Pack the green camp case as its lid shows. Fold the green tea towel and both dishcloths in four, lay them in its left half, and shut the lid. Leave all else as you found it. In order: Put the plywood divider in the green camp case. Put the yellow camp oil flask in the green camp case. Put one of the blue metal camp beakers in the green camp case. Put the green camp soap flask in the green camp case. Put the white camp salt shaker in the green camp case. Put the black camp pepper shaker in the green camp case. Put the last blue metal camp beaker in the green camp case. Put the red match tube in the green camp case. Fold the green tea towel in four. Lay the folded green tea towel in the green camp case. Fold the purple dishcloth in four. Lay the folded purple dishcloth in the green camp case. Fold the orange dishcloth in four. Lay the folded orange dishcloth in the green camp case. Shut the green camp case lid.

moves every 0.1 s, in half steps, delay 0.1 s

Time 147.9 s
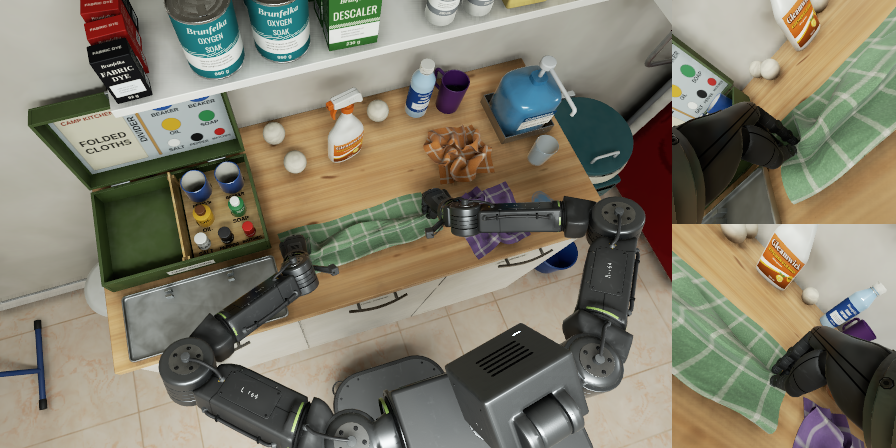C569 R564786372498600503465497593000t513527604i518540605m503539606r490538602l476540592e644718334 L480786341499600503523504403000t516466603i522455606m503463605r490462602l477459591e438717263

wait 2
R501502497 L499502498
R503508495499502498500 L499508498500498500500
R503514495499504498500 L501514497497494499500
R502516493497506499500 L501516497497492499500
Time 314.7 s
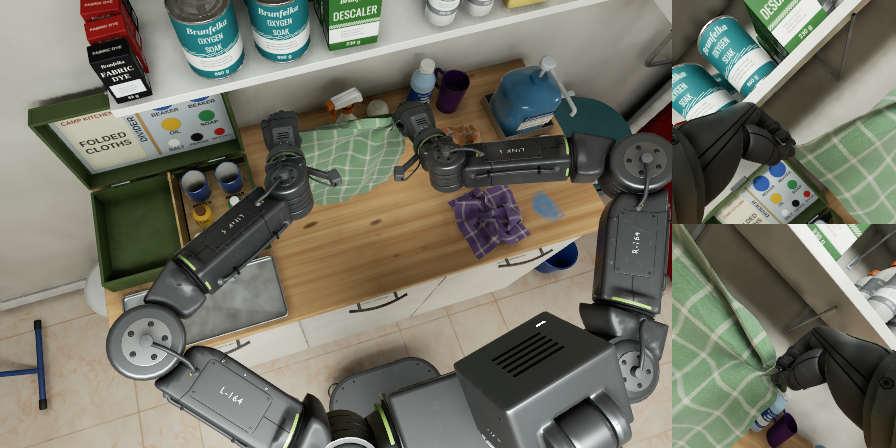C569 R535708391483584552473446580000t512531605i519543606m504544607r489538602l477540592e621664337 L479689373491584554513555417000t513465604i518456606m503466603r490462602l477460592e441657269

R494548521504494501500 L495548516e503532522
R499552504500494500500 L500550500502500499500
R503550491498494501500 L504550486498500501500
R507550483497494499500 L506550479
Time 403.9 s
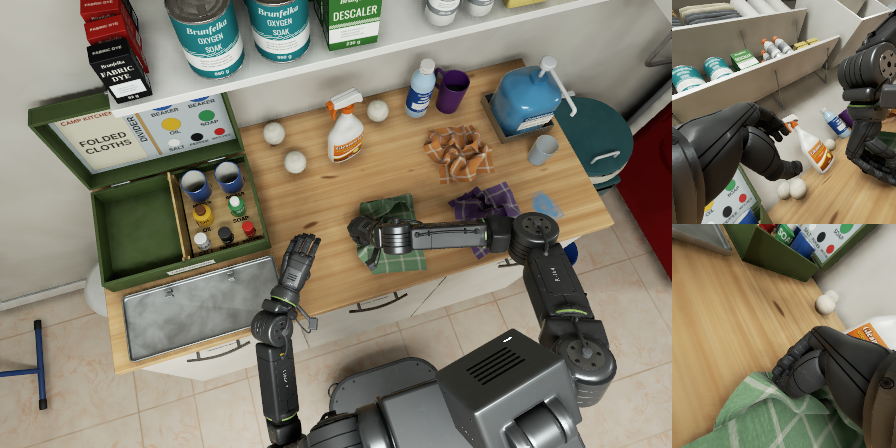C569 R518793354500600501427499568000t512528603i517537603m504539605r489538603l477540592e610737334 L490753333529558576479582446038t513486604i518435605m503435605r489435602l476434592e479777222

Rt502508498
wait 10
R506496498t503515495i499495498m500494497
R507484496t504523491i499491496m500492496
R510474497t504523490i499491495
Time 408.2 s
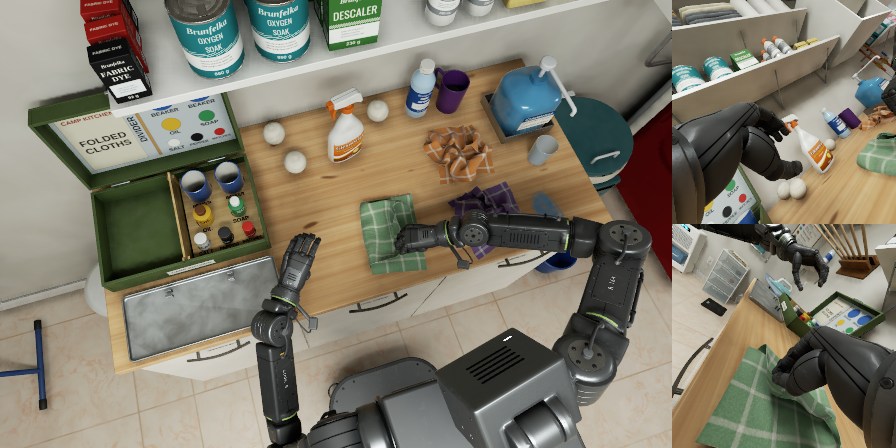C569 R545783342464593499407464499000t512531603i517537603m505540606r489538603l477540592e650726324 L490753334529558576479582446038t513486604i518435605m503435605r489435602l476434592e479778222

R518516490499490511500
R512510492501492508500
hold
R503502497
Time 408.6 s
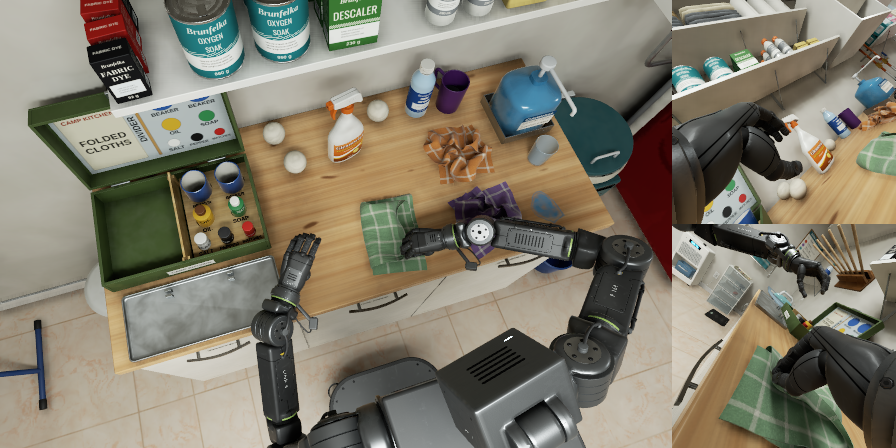C569 R549786340458590496410457493000t512531603i517537603m505540606r489538603l477540592e652733319 L490753334529558576479582446038t513486604i518435605m503435605r489435602l476434592e479778222

R501500497
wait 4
R499500498
hold
R499500496
hold
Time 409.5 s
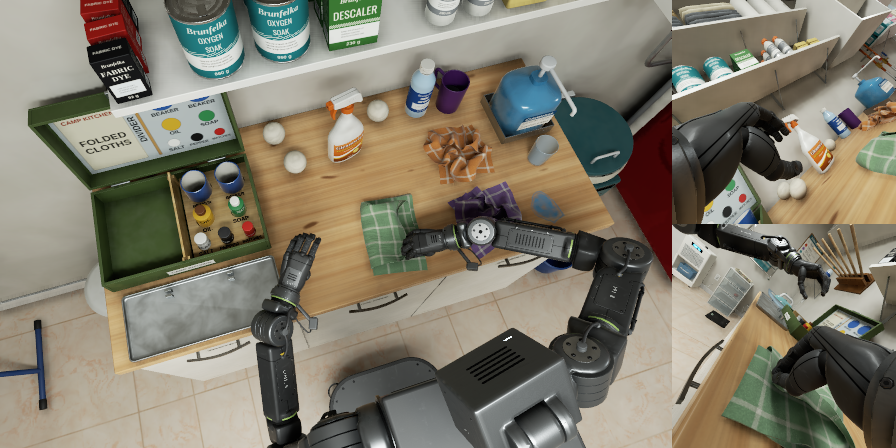C569 R549786340457590496410457492000t512531603i517537603m505540606r489538603l477540592e653734318 L490753334529558576479582446038t513486604i518435605m503435605r489435602l476434592e479778222

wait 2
R504500499
R506500498
R510500497
R511498496
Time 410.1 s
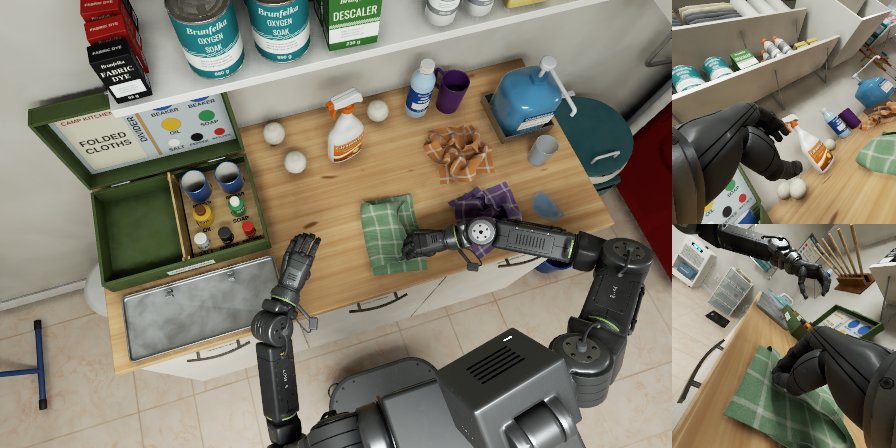C569 R550787340457590496410457492000t512531603i517537603m505540606r489538603l477540592e653734318 L490753334529558576479582446038t513486604i518435605m503435605r489435602l476434592e479778222

R513500496501500502500
R511500496
R509500495
hold
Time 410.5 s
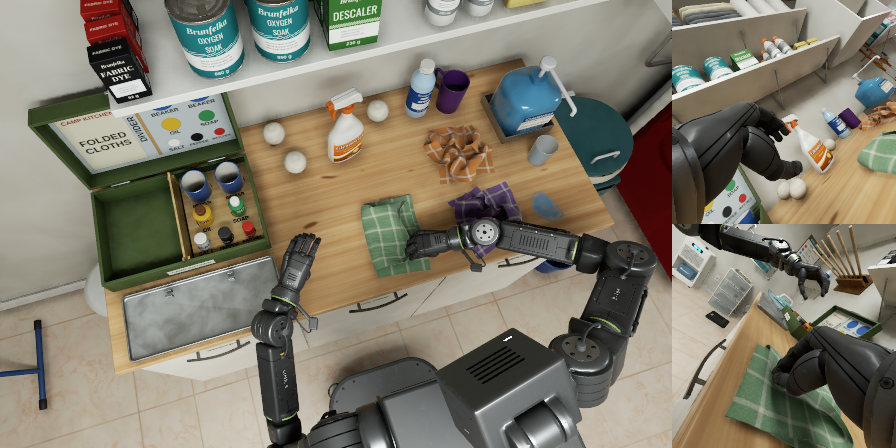C569 R552787340456590496411456492000t512531603i517537603m505540606r489538603l477540592e655734316 L490753333529558576479582446038t513486604i518435605m503435605r489435602l476434592e479778222

R503498497
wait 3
Rt503519492i499492496m499493496r500503500l500502500
Rt501506497i501506501m499505498r499510501l498508501
Rt501490501i501521503m499518500r498523502l499520501
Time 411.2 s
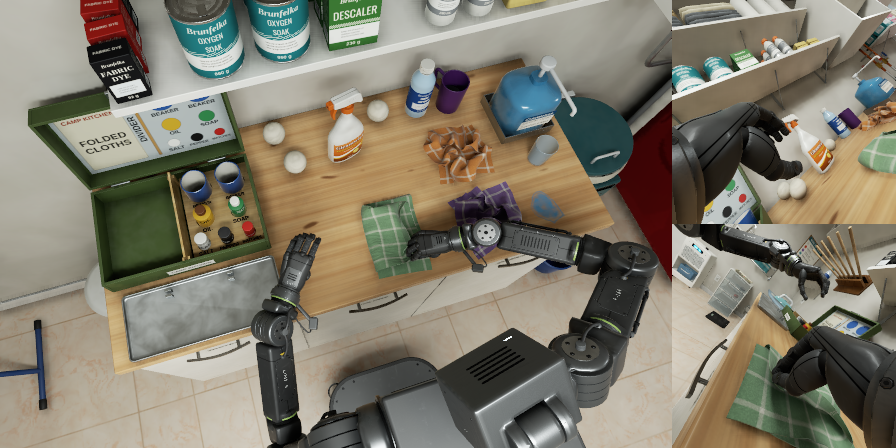C569 R552787340456590496411456492000t512531603i517537604m504540606r489538602l477541592e655734316 L490753334529558576479582446038t513486604i518435605m503435605r489435602l476434592e479778222

Rt500483502i500522502m500519500r500524501l500521500
Rt500482502i499518500m500514499r501516499
Rt500490501i499510499m500509499r502506498l502507499
Rm500505500l501504499
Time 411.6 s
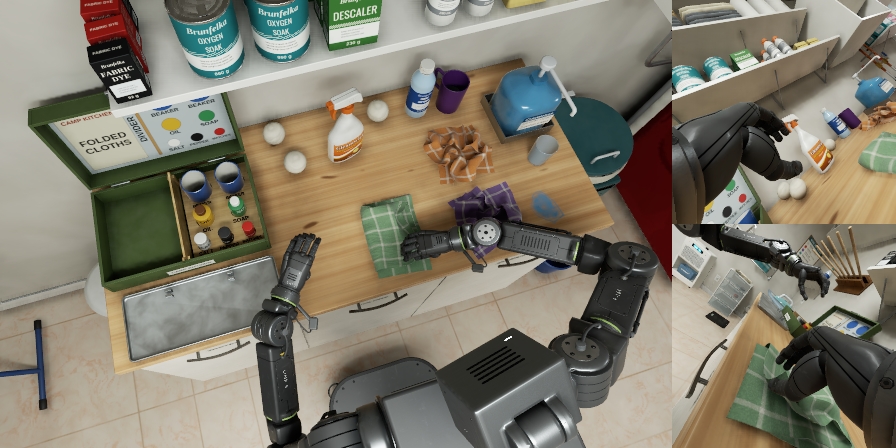C569 R552787340456590496411456492027t513519604i518558606m503558605r489563604l476562592e655734316 L490753334529558576479582446038t513486604i518435605m503435605r489435602l476434592e479778222

Rt500499500
Rl500501500
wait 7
R504500499
R513500500
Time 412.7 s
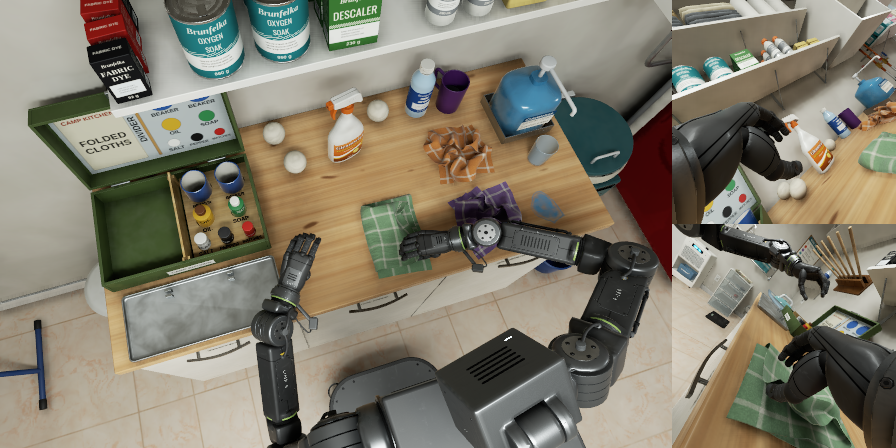C569 R552787340456590496411456492035t513515604i518563605m503563605r490564602l477565592e655734316 L490753334529558576479582446038t513486604i518435605m503435605r489435602l476434592e479778222

R521498499
R527496499
R532494500
R532490502
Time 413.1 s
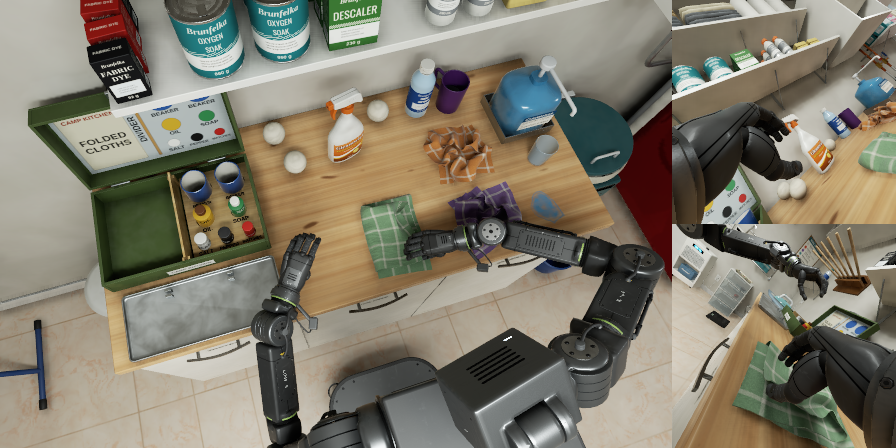C569 R556786340456590496411456492035t513515604i518563605m503563605r490564602l477565592e657733314 L490753334529558576479582446038t513486604i518435605m503435605r489435602l476434592e479778222

R532482502
R530470501
R527454499
R521438499e521462493
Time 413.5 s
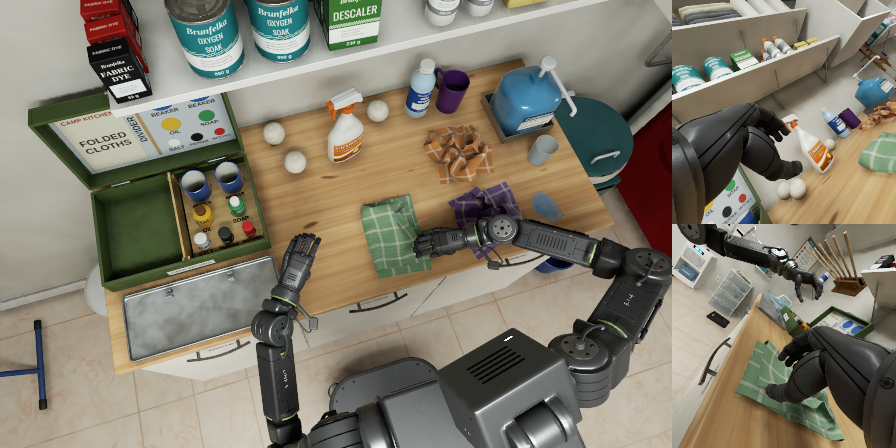C569 R562783341456590496411456492035t513515604i518563605m503563605r490564602l477565592e661731311 L490753334529558576479582446038t513486604i518435605m503435605r489435602l476434592e479778222

R512442498e516464497
R504462499
hold
R499496498
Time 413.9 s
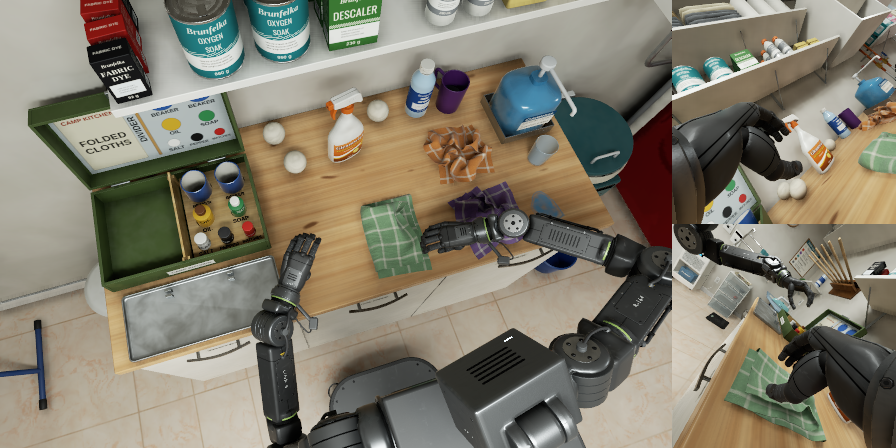C569 R564774341456590496411456492035t513515604i518563605m503563605r490564602l477565592e664725310 L490753333529558576479582446038t513486604i518435605m503435605r489435602l476434592e479778222

hold
hold
R487502504500498494500t500495500i500506500m500506500r500506500l500505500
R470506512501494485500t500489500i500511500m500511500r500511500l501509500
R451512518502492474500t500484500i500515500m500516500r500516500l501512498
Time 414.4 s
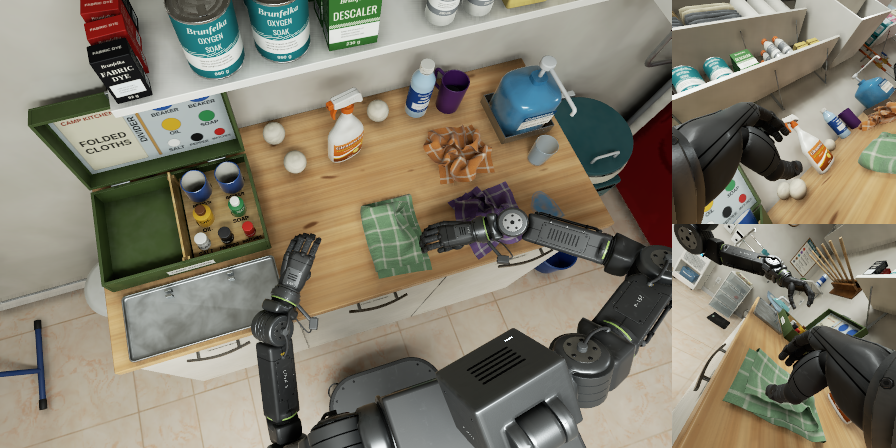C569 R563775341458591496410458491041t513513604i518566605m503566605r490567602l477568592e664725311 L490753333529558576479582446038t513486604i518435605m503435605r489435602l476434592e479778222

R440516524504490467500t500487500i500512500r500512500l500509498
R435516526506488462500m500507500l500506498
R435518528506488462500l500504499
R441526526507490464500l500502499
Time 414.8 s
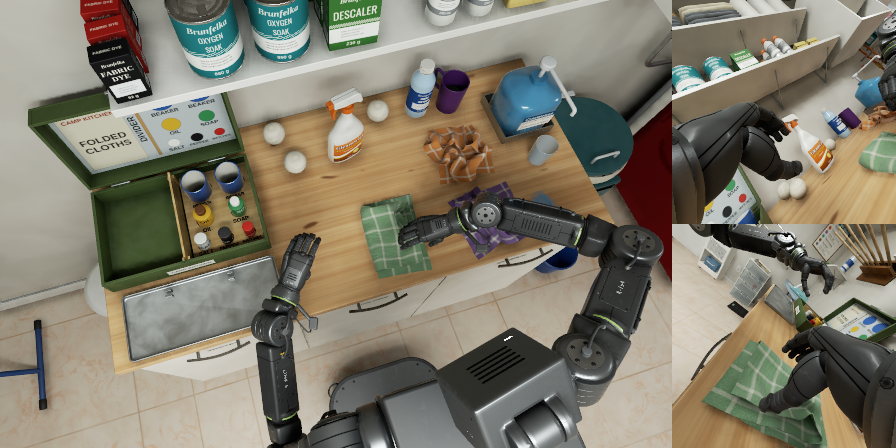C569 R553778346477597496404476484069t513498605i518580605m503580606r490581603l477580590e653725322 L490753334529558576479582446038t513486604i518435605m503435605r489435602l476434592e479778222

R447536526506490468500
R460540519506492475500
R473540513506494481500
R485532507
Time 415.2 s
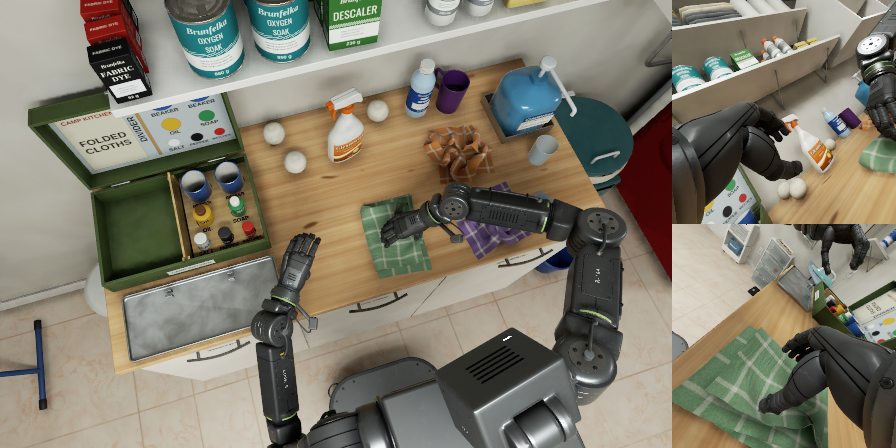C569 R545784350495600498403495478070t513498605i518580605m503580606r490581602l477581589e637725331 L490753334529558576479582446038t513486604i518435605m503435605r489435602l476434592e479778222

R496526501503500495500
R499518498
R501514497500500500500
hold
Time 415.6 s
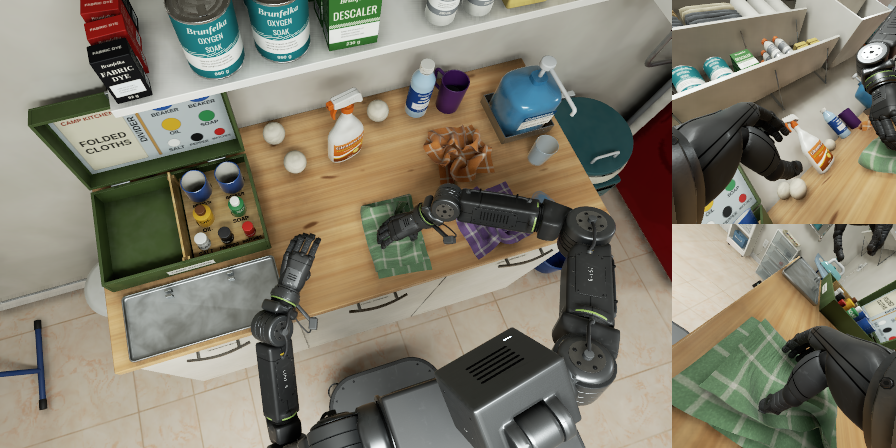C569 R544789351499600499403499477070t513498605i518580605m503580606r490581602l477582589e633727333 L490753333529558576479582446038t513486604i518435605m503435605r489435602l476434592e479778222

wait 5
R499500498
hold
R501502497
R501502497
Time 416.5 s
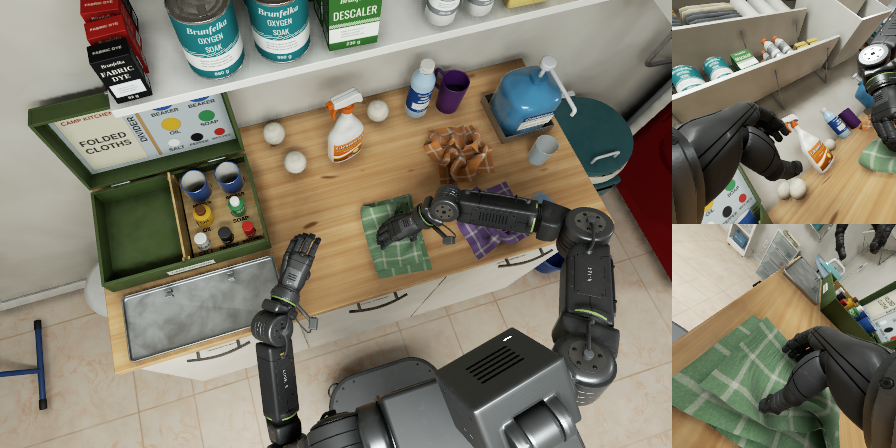C569 R544790351499600499403498477070t513498605i518580605m503580606r490581602l477581589e633728333 L490753334529558576479582446038t513486604i518435605m503435605r489435602l476434592e479778222

R501504497
hold
R499502498
R499502498
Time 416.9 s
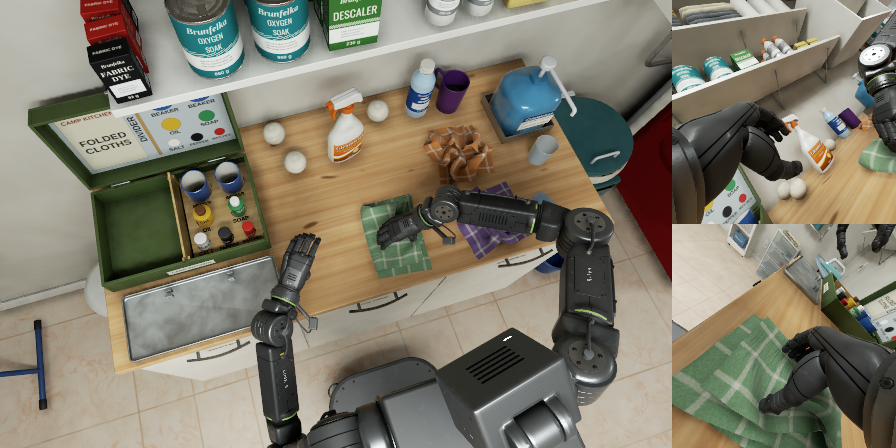C569 R544791351499600499403498477070t513498605i518580605m503580606r490581602l477582589e633728333 L490753334529558576479582446038t513486604i518435605m503435605r489435602l476434592e479778222

hold
R501500497
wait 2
R501500497
R501502497
hold
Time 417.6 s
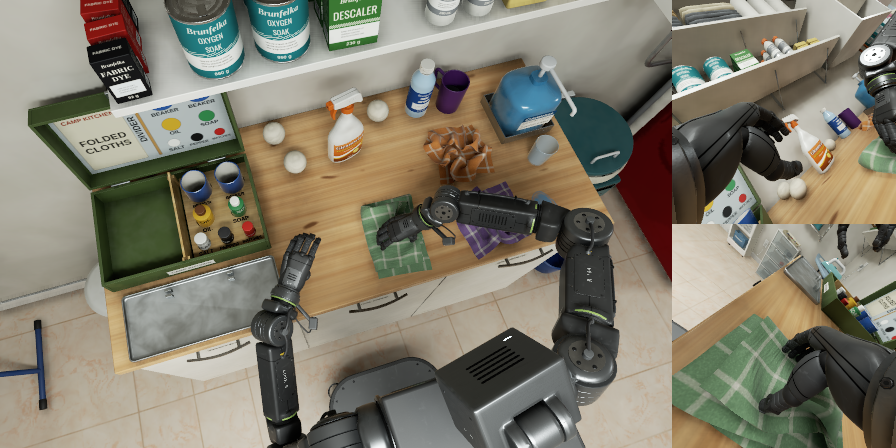C569 R544791351499600499403498477070t513498605i518580605m503580606r490581602l477582589e633728332 L490753334529558576479582446038t513486604i518435605m503435605r489435602l476434592e479778222

R499504498
R499504498
R499504498
R501504497
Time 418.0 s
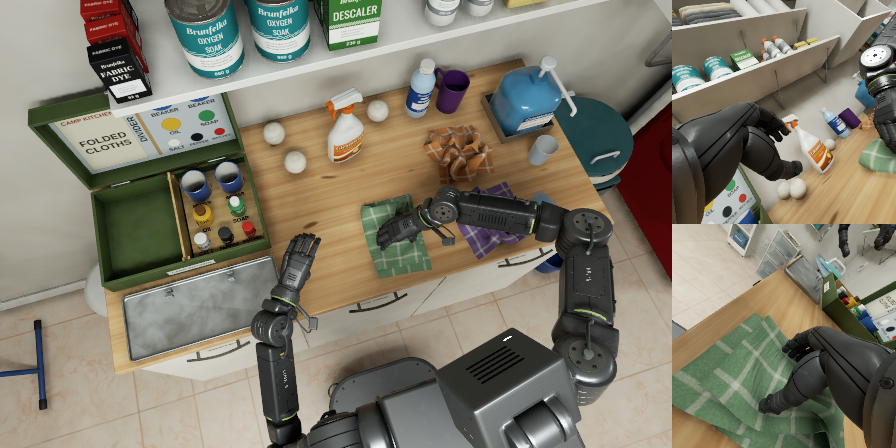C569 R544792351499600499403498477070t512498604i518580605m503580606r490581602l477582589e632729332 L490753333529558576479582446038t513486604i518435605m503435605r489435602l476434592e479778222

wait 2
Rm500501499
R501502496i500501500
R503502491m501501500
R504502486
R506502481500498500500
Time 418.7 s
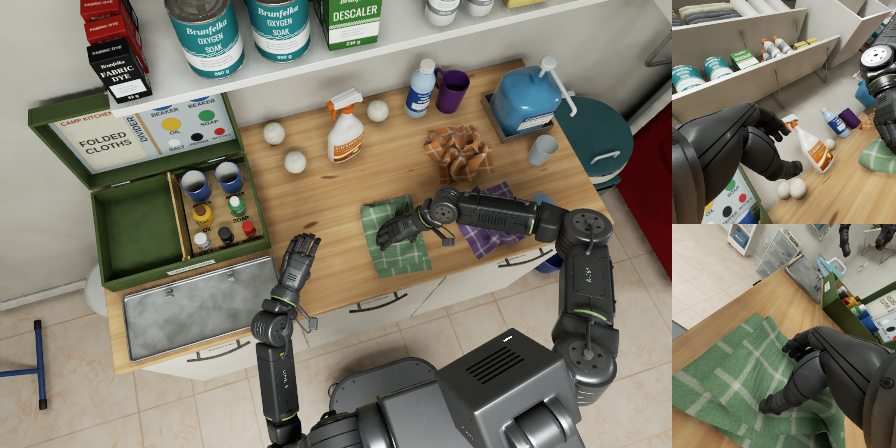C569 R544792351499600499403499477071t512497604i518581605m503581605r490581602l477582589e633729332 L490753333529558576479582446038t513486604i518435605m503435605r489435602l476434592e479778222

R506502479t502501500
R507502477
R507502477500498500500t503501500
R508504479
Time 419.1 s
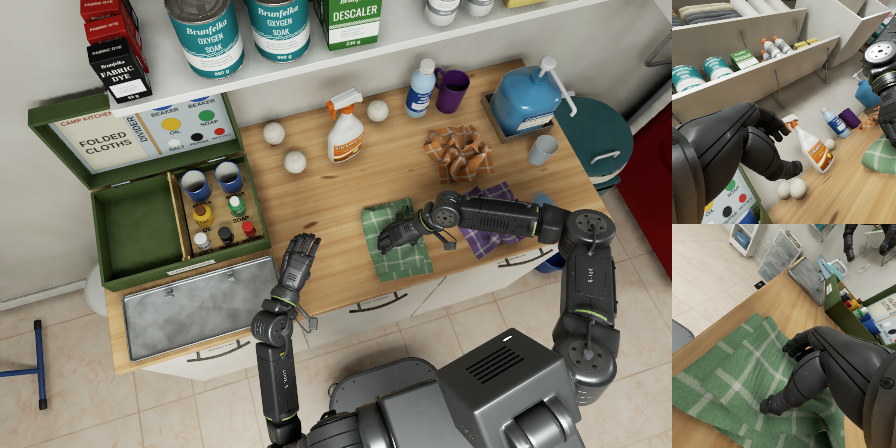C569 R545792348499600500403499476071t511498604i518581605m504582605r490581602l477582589e634728332 L490753333529558576479582446038t513486604i518435605m503435605r489435602l476434592e479778222

R507504483498498501500m500499500
R504502488t503501501
Ri500499500
hold
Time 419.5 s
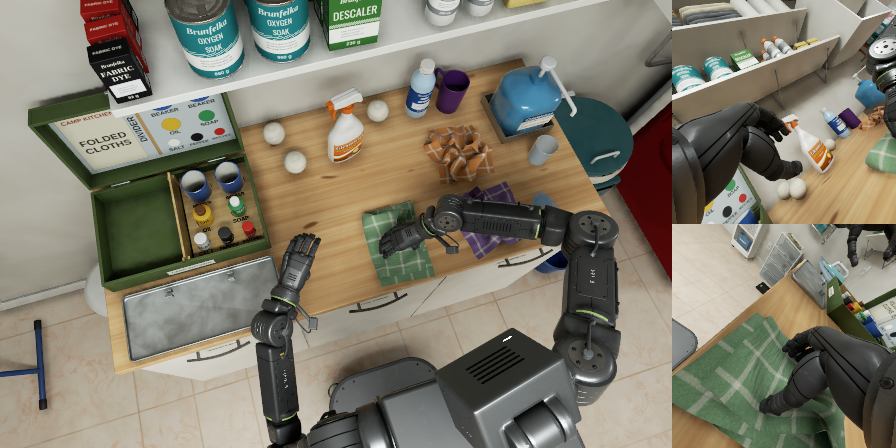C569 R545792345499600499403498475071t512498604i518581605m504581605r490581602l477582589e636729331 L490753333529558576479582446038t513486604i518435605m503435605r489435602l476434592e479778222

hold
Rt503501500
R503504491m500499500
R505504484500498500500
R507502477t503501500
R508502474500498500500
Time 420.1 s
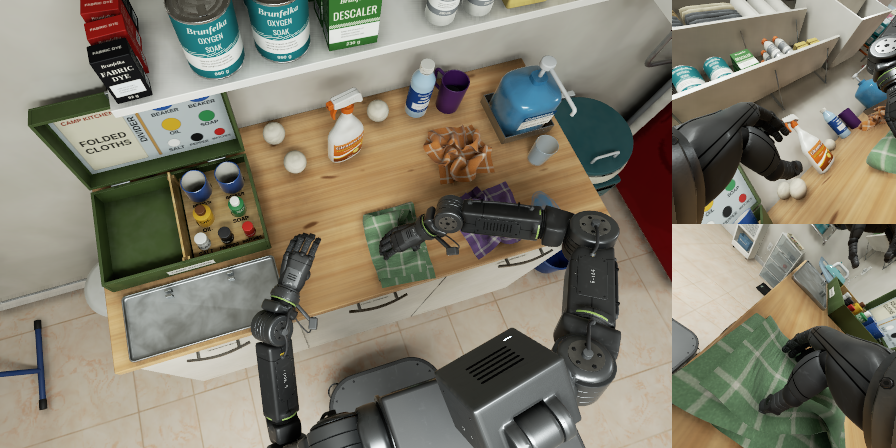C569 R546792344499600499403499475071t512498604i517581605m503581605r490581602l477582589e636728331 L490753334529558576479582446038t513486604i518435605m503435605r489435602l476434592e479778222

R509502470m500500501
R511502469500498500500t503501501
R512502467498496501500i500501500
R512504465
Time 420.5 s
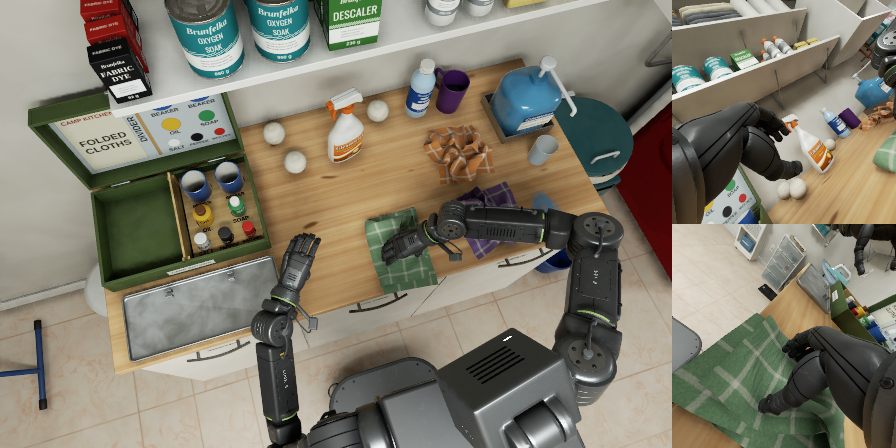C569 R547792340499600500403499474071t513498604i517581605m503581606r490581602l477582589e638728330 L490753333529558576479582446038t513486604i518435605m503435605r489435602l476434592e479778222

R510504465498496501500
R510502465t501501500i500499500r500499500l500501499
R510502467500498500500t500506501i500496501m500499500r500495500l500497501
R511504469500498500500t500512501i500493501m500497500l500496502
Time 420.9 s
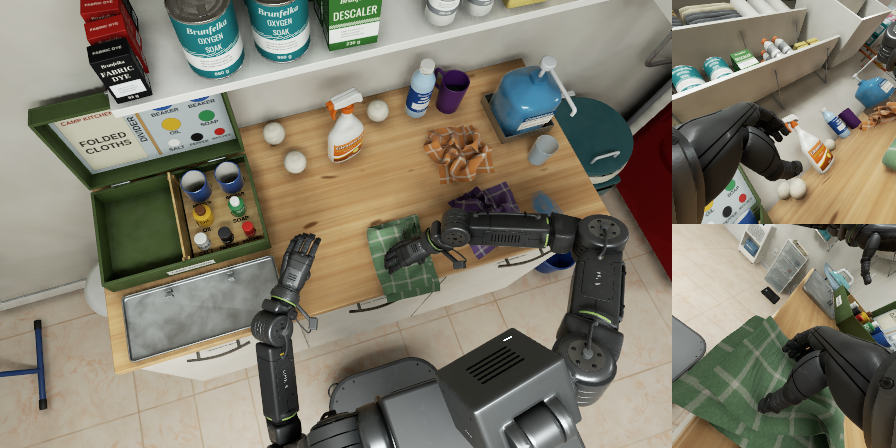C569 R549792335499600499404498472071t513497605i517581605m503581606r490581602l477582589e640728329 L490753333529558576479582446038t513486604i518435605m503435605r489435602l476434592e479778222

R508504472t501514501i500493501
R508504479l500497501
R503504484498498501500t502506500i500498500r500498500l500497501
Rt502502500
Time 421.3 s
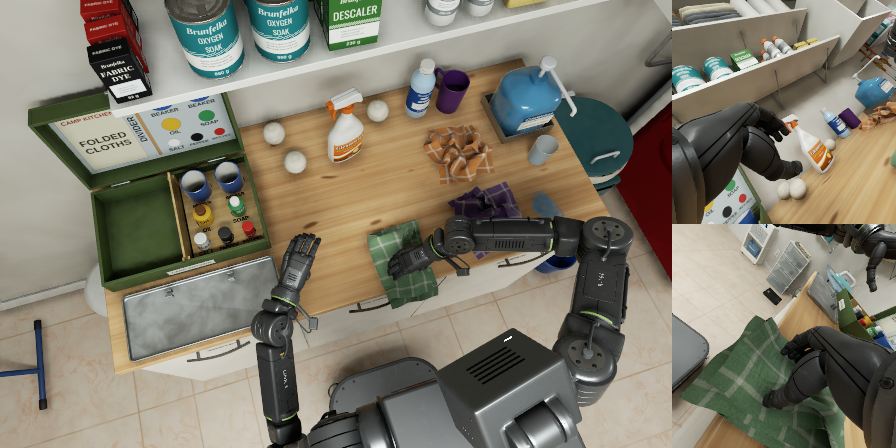C569 R550792330499600500404499471059t511505606i517575606m503578606r490576602l477577591e642728328 L490753333529558576479582446038t513486604i518435605m503435605r489435602l476434592e479778222

Rt502499500i500501500r500498500l500499501
Rt503499500r500498500l500498500
Rt503498500
Ri500501499
